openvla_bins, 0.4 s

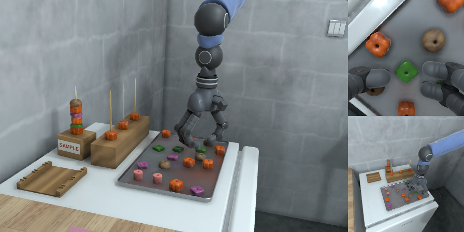R 83 85 1032, -5 95 31, -86 12 -50, 39, tips 0 -32 159, 15 30 160, -15 30 160. Base. Camera 419, 6 -95 -31

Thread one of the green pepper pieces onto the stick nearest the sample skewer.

128 135 130 128 128 128 65 128 128 128 128 128 128 128 128 128 128 128 128
